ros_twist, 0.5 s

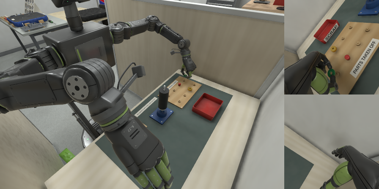R 653 -244 310, 0 0 -100, 100 0 0, 96, tips 15 -12 123, 21 106 124, 4 106 125, -13 107 122, -28 104 102. L 434 474 49, -8 3 -100, -91 40 9, 11, tips 17 -27 107, 18 -62 108, 6 -44 65, -10 -42 58, -21 -41 52. Base. Camera 739 -344 645, -49 55 -68, 77 64 -3

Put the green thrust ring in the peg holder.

right_twist: {linear: {x: 0.000, y: 0.000, z: 0.000}, angular: {x: 0.00, y: 0.00, z: 0.00}}
right_gripper: {position: 0.096}
right_thumb: {thumb_x: 0.000, thumb_y: 0.000, thumb_z: 0.000}
right_index: {index_x: 0.000, index_y: 0.000, index_z: 0.000}
right_middle: {middle_x: 0.000, middle_y: 0.000, middle_z: 0.000}
right_ring: {ring_x: 0.000, ring_y: 0.000, ring_z: 0.000}
right_little: {little_x: 0.000, little_y: 0.000, little_z: 0.000}
left_twist: {linear: {x: 0.000, y: -0.004, z: -0.053}, angular: {x: 0.00, y: 0.00, z: 0.00}}
left_gripper: {position: 0.007}
left_thumb: {thumb_x: 0.000, thumb_y: 0.000, thumb_z: 0.000}
left_index: {index_x: 0.000, index_y: 0.000, index_z: 0.000}
left_middle: {middle_x: 0.000, middle_y: 0.000, middle_z: 0.003}
left_ring: {ring_x: 0.000, ring_y: 0.000, ring_z: 0.000}
left_little: {little_x: 0.000, little_y: 0.001, little_z: 0.002}
cmd_vel: {linear: {x: 0.000, y: 0.000}, angular: {z: 0.000}}
